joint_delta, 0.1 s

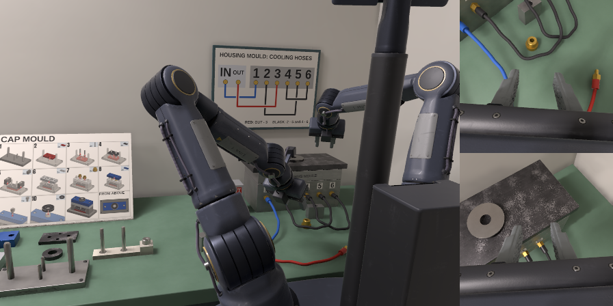R joints -8 17 7 93 115 -53 70, 583 -263 255, 62 -34 -71, -48 -88 0, 38. L joints 3 28 49 128 90 -23 62, 380 -66 128, 43 -55 -72, -79 -61 -1, 46. Torso joints 528. Base. Camera -525 389 526, 93 -26 -25, -26 -97 4

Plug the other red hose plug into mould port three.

R528522491424522489448500 L449554508519399477590500 T501 B500500500
